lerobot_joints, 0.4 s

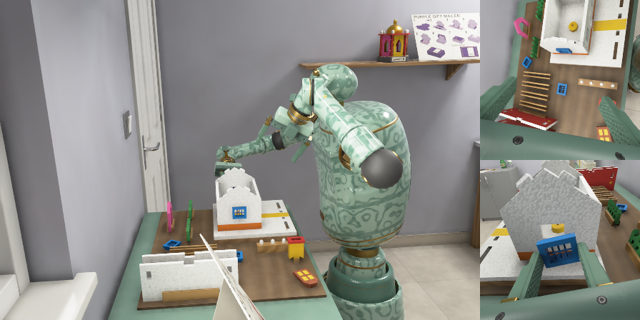R joints 57 59 -55 96 -59 73 66, 486 -174 912, -4 96 -28, 99 9 15, 46. L joints 138 79 -75 134 153 -104 -3, 362 242 1154, 41 -38 -83, -88 8 -48, 110. Torso joints 238. Base. Camera 549 1469 1479, -6 -96 -28, -100 7 -3
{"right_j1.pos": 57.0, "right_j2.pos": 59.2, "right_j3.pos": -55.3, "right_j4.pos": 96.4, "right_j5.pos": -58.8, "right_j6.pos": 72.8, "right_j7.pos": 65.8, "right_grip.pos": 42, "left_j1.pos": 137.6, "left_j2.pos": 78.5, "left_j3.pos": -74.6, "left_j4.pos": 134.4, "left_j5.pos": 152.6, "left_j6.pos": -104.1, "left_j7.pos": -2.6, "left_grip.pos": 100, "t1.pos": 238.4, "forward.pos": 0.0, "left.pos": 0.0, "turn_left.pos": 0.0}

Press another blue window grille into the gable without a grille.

{"right_j1.pos": 52.1, "right_j2.pos": 59.0, "right_j3.pos": -54.9, "right_j4.pos": 101.7, "right_j5.pos": -53.4, "right_j6.pos": 62.5, "right_j7.pos": 76.1, "right_grip.pos": 38, "left_j1.pos": 137.6, "left_j2.pos": 78.5, "left_j3.pos": -74.6, "left_j4.pos": 134.5, "left_j5.pos": 152.6, "left_j6.pos": -104.2, "left_j7.pos": -2.5, "left_grip.pos": 100, "t1.pos": 238.4, "forward.pos": 0.0, "left.pos": 0.0, "turn_left.pos": 0.0}
